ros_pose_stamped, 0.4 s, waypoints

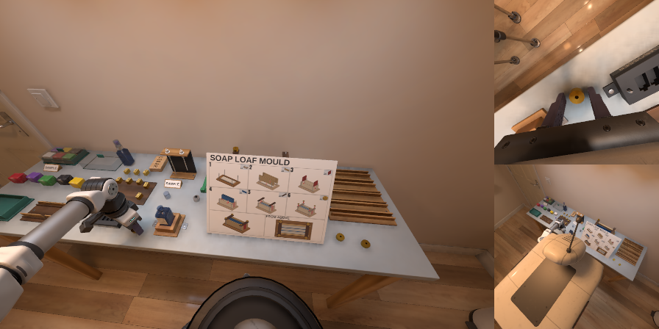R 517 452 876, -1 0 -100, 36 93 -1, 42. Base. Camera 252 8 1487, 73 7 -68, 10 -100 0
pose: {position: {x: 0.5172, y: 0.4519, z: 0.8758}, orientation: {x: -0.181, y: -0.984, z: 0.002, w: 0.005}}
gripper: {position: 0.0421}
base: {forward: 0.0000, left: 0.0000, turn_left: 0.000}

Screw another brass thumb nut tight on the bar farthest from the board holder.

pose: {position: {x: 0.5175, y: 0.4520, z: 0.8757}, orientation: {x: -0.181, y: -0.983, z: 0.003, w: 0.007}}
gripper: {position: 0.0004}
